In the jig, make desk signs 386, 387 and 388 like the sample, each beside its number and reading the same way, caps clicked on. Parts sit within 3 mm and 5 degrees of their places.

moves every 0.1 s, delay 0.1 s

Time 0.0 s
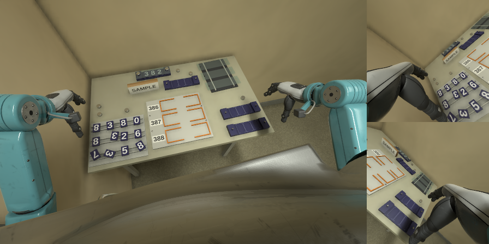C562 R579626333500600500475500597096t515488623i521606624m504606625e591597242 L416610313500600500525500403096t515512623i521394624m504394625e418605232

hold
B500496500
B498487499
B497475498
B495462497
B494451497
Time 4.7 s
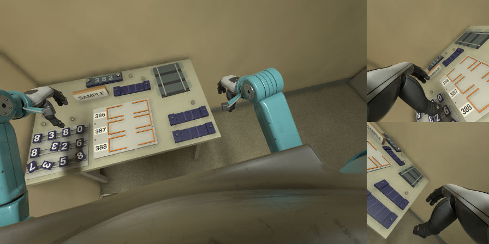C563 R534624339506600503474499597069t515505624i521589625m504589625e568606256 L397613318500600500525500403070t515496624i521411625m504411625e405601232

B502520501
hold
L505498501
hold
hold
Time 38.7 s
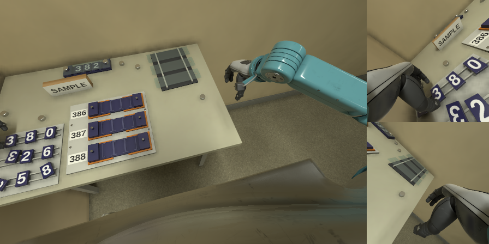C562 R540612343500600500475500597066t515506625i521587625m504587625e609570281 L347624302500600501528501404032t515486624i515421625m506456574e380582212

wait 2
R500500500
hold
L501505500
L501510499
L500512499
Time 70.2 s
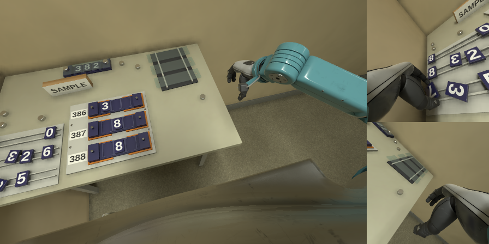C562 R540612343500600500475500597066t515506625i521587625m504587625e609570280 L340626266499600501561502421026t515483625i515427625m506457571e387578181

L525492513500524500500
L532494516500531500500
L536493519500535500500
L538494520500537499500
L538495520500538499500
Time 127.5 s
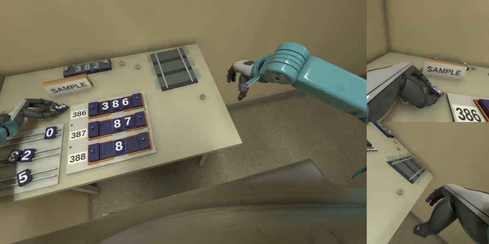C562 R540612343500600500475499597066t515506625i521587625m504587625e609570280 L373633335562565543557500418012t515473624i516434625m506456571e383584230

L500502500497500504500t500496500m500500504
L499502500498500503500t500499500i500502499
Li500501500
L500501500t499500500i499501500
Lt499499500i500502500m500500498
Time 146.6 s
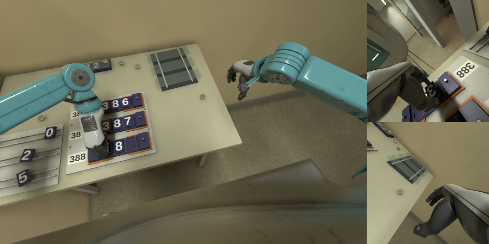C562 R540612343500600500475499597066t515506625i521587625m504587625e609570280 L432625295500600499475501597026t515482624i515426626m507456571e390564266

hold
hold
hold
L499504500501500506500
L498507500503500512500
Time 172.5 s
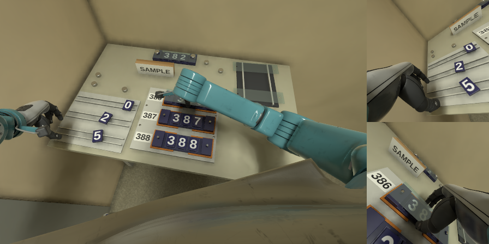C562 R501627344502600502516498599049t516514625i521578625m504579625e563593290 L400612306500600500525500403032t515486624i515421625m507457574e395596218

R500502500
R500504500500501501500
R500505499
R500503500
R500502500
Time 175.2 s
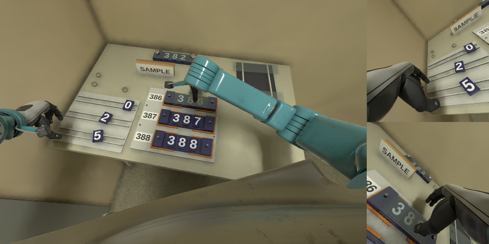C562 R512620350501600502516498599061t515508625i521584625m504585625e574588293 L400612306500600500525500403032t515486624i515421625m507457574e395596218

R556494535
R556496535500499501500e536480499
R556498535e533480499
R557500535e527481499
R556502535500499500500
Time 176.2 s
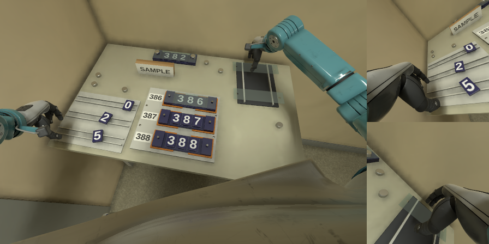C562 R570622386501600501513499599061t515508625i521584625m504585625e595573294 L400613306500600500525500403032t515486624i515421625m507457574e395596218

R509511505
R502509501
R499506500
R499503500
hold
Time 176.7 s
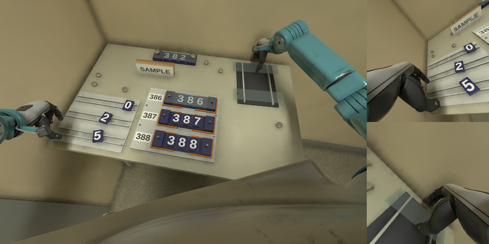C562 R573626389500600501512499599061t515508625i521584625m504585625e594573295 L400613306500600500525500403032t515486624i515421625m507457574e395596218

hold
hold
R500505500
R501509500500499500500
R501511500
R500509500500499500500
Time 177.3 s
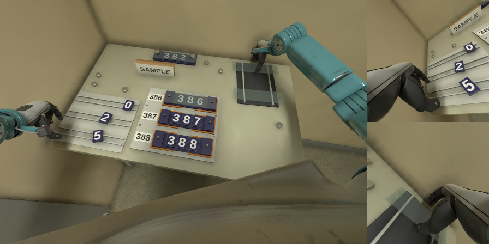C562 R574629388500600501512499599061t515508625i521584625m504585625e593574294 L400613306500600500525500403032t515486624i515421625m507457574e395596218

R500508500
R500506500
R500504500
hold
hold
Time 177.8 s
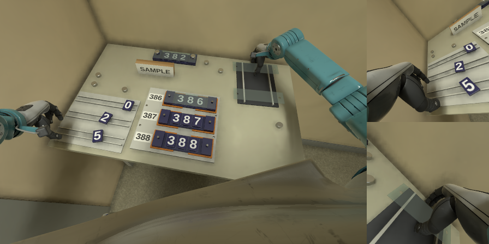C562 R574632388500600501511499599061t515508625i521584625m504585625e593575294 L400613306500600500525500403032t515486624i515421625m507457574e395596218

hold
Rt500505500i500494500m500494500
Rt500510500i500489500m500489500
Rt500511500
Rt500504500i500495500m500495500
Ri500499499m500500499
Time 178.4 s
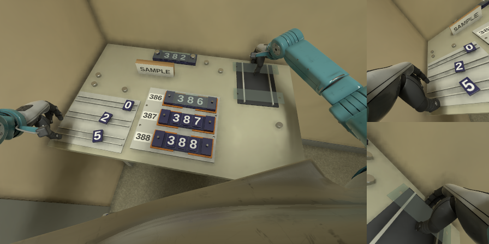C562 R574632388500600501511499599051t515512625i521577625m504578626e593575294 L400613306500600500525500403032t515486624i515421625m507457574e395596218

Rt501509499i500496499m500499499
Rt501514498i500493499m500497499
hold
R500499500t501514498i499490499m500494499
R500497500
R500491500
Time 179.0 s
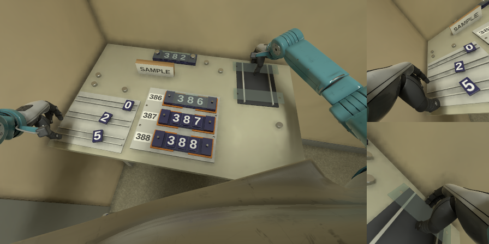C562 R574631388500600501511499599049t515513624i521577625m504578625e593575294 L400613306500600500525500403032t515486624i515421625m507457574e395596218

R499483500
R492481494
R481484483
R468488471499501500500
R457490462e507506489
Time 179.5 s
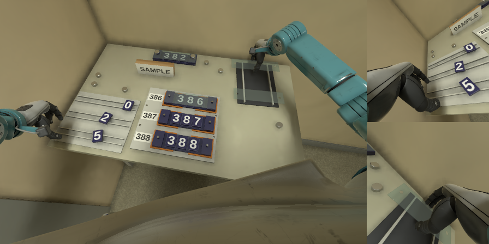C562 R566623382500600501511499599049t515513624i521577625m504578625e596575291 L400613306500600500525500403032t515486624i515421625m507457574e395596218

R451490457500501500500e502508491
R449491455500502500500e495511493
R448493455
R448494455499501500500t500514498i500491499
R448496455499501500500
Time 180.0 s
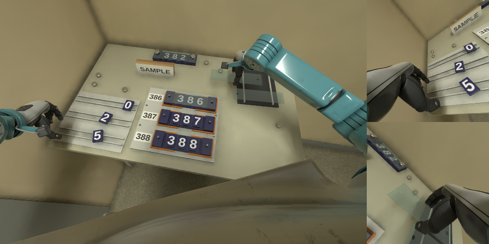C562 R540619359500600502514498599049t515513624i521577625m504578625e593581288 L400613306500600500525500403032t515486624i515421625m507457574e395596218

R448497456499501500500
R448498456499501500500
R448498455499501500500e462519502
R449500455499502500500e459517501
R449502456e455517498
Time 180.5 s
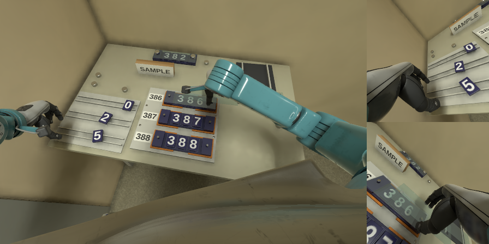C562 R513618335500600501517499599049t515513624i521577625m504578625e575592288 L400613306500600500526500403032t515486624i515421625m507457574e395596218

R455505461e458515494
R466508470500501499500e468511493
R480510482
R492510493
R499509498
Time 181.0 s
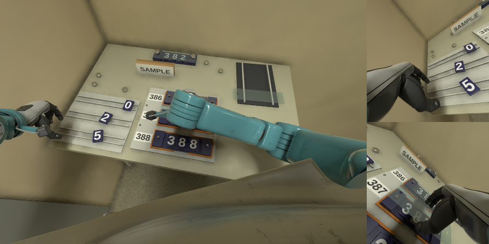C562 R497622322501600501519498598049t515513624i521577625m504578625e561597285 L400613306500600500525500403032t515486624i515421625m507457574e395596218

R500506500
hold
hold
hold
R500504501500499501500
R500508501501498501500
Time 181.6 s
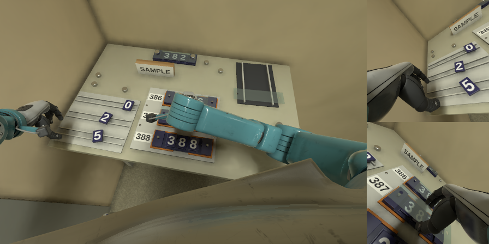C562 R497623322500600501518499598049t515513624i521577625m504578625e562597284 L400613306500600500525500403032t515486624i515421625m507457574e395596218

R500507501501498500500
R500504501
R500502501
R500501501
R501501500
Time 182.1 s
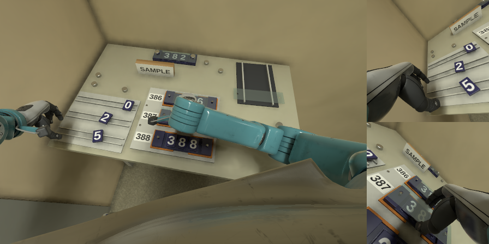C562 R497626323500600502516498599049t515513624i521577625m504578625e563597283 L400613306500600500525500403032t515486624i515421625m507457574e395596218

R501501498
R499500498t499514499i500491499
R498500499500501500500
R499502500
R501503500500501501500
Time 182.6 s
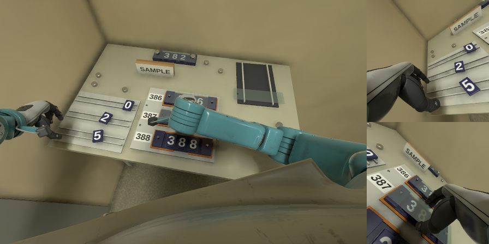C562 R497626322500600502517498599049t514513625i521577625m504578625e562598283 L400613306500600500525500403032t515486624i515421625m507457574e395596218

R501502500501500501500
R501501501501499501500
R500501501500498501500
hold
R500502501
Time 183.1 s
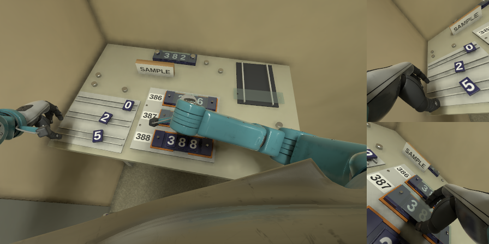C562 R497627322498600503516498599049t514513625i521577625m504577625e564598282 L400613306500600500525500403032t515486624i515421625m507457574e395596218

R500503500500500501500
R500504500
R500503500
hold
R500501500
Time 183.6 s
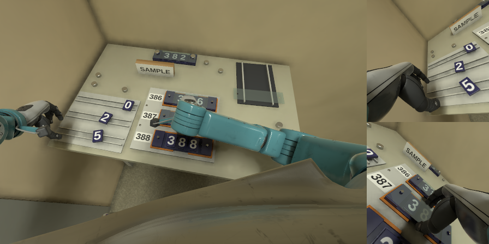C562 R497629322497600503516498599049t514513625i521577625m504577625e564598282 L400613306500600500525500403032t515486624i515421625m507457574e395596218

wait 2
Rt500507499i500496499m500498499
Rt500499500i500499500m500499500
Ri500501500m500501500
Rt500499500i500502500m500502500
Rt500499500i500502500m500503500
Rt500498500i500503500m500503500
Rt500496500i500506500m500505500
Rt500497500
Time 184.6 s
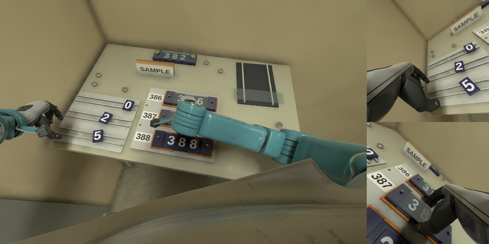C562 R497629322497600503516498599056t514510625i521580625m504581625e564598282 L400613306500600500525500403032t515486624i515421625m507457574e395596218

Rt501499500m500503500
Rt501501500
R500499500m500501500
R500498500
R500492500
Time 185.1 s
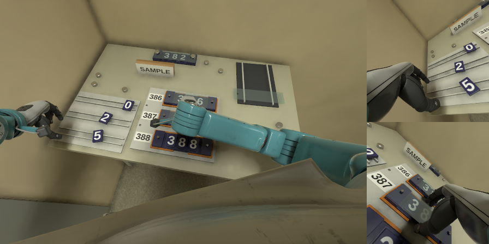C562 R497629322497600503516498599061t515508625i521585625m504585625e564598282 L400613306500600500525500403032t515486624i515421625m507457574e395596218

R500482500
R508479503
R521485509e518492508
R536491515
R547492519
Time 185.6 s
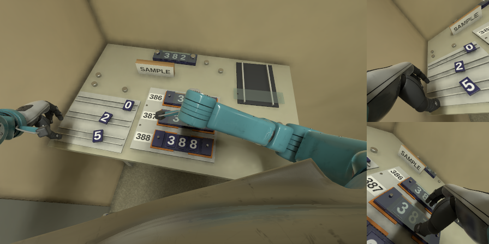C562 R505621326497600503516498599061t515508625i521585625m504585625e571595284 L400613306500600500525500403032t515486624i515421625m507457574e395596218

R554493521499499499500
R555495522e551477496
R555497522e550473494
R555498522500500499500e548471490
R555500522500499499500e544469488
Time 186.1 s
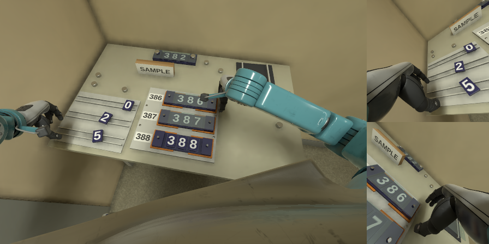C562 R534618337499600502515498599061t515508625i521585625m504585625e597583281 L400613306500600500525500403032t515486624i515421625m507457574e395596218

R555502522e541467487
R556504522e536466487
R555506522500500499500e530466488
R548508519
R537510514500499500500
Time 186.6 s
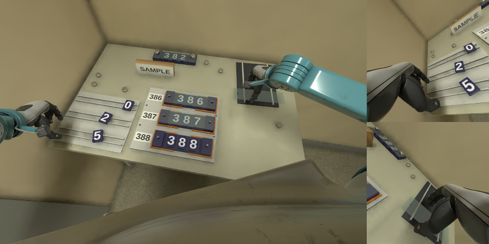C562 R562621348500600501513499599061t515508625i521585625m504585625e615566275 L400612306500600500525500403032t515486624i515421625m507457574e395596218

R523511509
R510511504
R501509501
R499506500
R499503500
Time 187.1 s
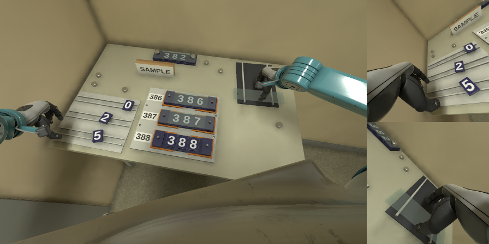C562 R568626351500600501512499599061t515508625i521585625m504585625e616565273 L400613306500600500525500403032t515486624i515421625m507457574e395596218

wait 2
R500500500
hold
R501502500
R502506499
R502510499
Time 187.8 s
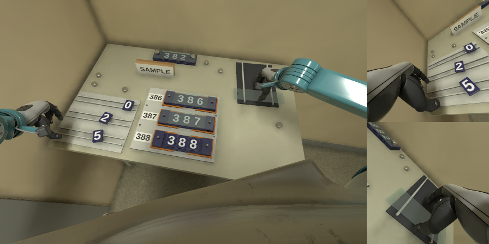C562 R569627350500600501512499599061t515508625i521585625m504585625e616565273 L400613306500600500525500403032t515486624i515421625m507457574e395596218

R501510499
R500509500
R500507500
R500505500
hold
